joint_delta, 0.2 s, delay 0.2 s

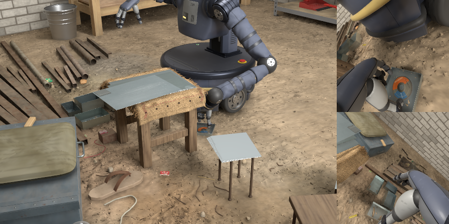R joints 101 40 -75 133 -106 101 -91, 420 -101 496, 0 0 -100, 100 0 0, 96, tips 15 -12 123, 21 106 124, 4 106 125, -13 107 122, -28 104 102. L joints -24 38 0 102 74 -75 -95, 258 295 41, 1 0 -100, 4 100 0, 42, tips 15 -8 121, 15 -86 122, 6 -44 68, -10 -40 60, -22 -41 53. Torso joints 75. Camera 1438 1768 1061, -49 -75 -45, -83 56 -3

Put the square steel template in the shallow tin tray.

R500500500501499500500500 L475456572535478451517501t500500496i500501495m500501506r500500506l501502506
